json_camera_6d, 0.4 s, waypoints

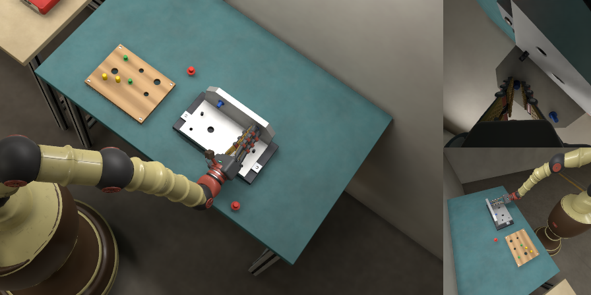R 97 -49 1813, 59 -74 33, -64 -18 75, 16. Base. Camera 1783, 10 -33 -94
{"arm": {"position": [0.097, -0.049, 1.813], "rotation": [0.491, 0.651, 0.579, -0.639, -0.183, 0.747], "gripper": 0.016}, "base": [0.000, 0.000, 0.000]}

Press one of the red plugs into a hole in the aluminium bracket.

{"arm": {"position": [0.097, -0.048, 1.812], "rotation": [0.491, 0.651, 0.579, -0.639, -0.182, 0.748], "gripper": 0.019}, "base": [0.000, 0.000, 0.000]}
